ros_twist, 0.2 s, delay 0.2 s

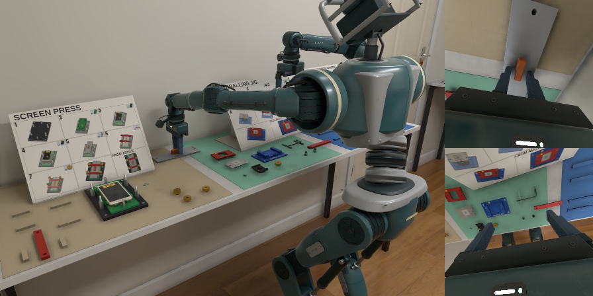R 411 -65 244, 0 0 -100, 0 -100 0, 110. L 628 352 23, -1 1 -100, 100 -2 -1, 32. Base. Camera -575 960 564, 76 -53 -37, -58 -82 -2

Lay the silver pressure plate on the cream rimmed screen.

right_twist: {linear: {x: 0.000, y: 0.000, z: 0.000}, angular: {x: 0.00, y: 0.00, z: 0.00}}
right_gripper: {position: 0.110}
left_twist: {linear: {x: 0.000, y: 0.000, z: 0.000}, angular: {x: 0.00, y: 0.00, z: 0.00}}
left_gripper: {position: 0.032}
cmd_vel: {linear: {x: 0.000, y: 0.000}, angular: {z: 0.00}}
